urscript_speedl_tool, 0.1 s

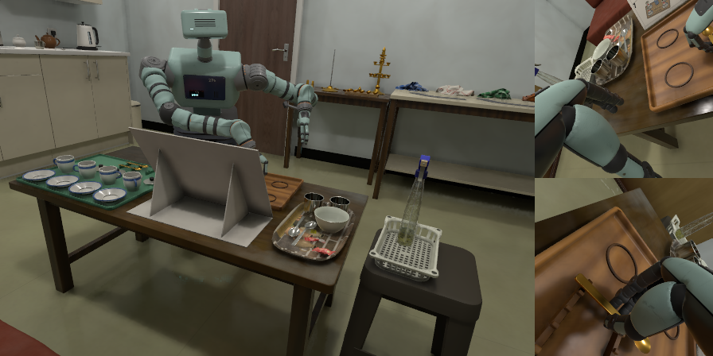R -6 468 1219, -4 100 -9, 92 0 -39, 6, tips 13 27 104, 18 46 105, 3 46 105. L 165 332 1351, 0 100 0, -11 0 99, 81, tips 13 11 103, 18 -89 104, 3 -89 105. Base. Camera 497, 2 36 93, 100 -6 0

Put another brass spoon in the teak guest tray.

speedl(in_tool([0.002, -0.002, 0.004, 0.00, 0.00, 0.00]), a=5) # right
rq_move(255) # right
set_thumb([0.000, 0.000, 0.000]) # right
set_index([0.000, 0.000, 0.000]) # right
set_middle([0.000, 0.000, 0.000]) # right
speedl(in_tool([0.000, 0.000, 0.000, 0.00, 0.00, 0.00]), a=5) # left
rq_move(0) # left
set_thumb([0.000, 0.000, 0.000]) # left
set_index([0.000, 0.000, 0.000]) # left
set_middle([0.000, 0.000, 0.000]) # left
set_base([0.000, 0.000, 0.00])
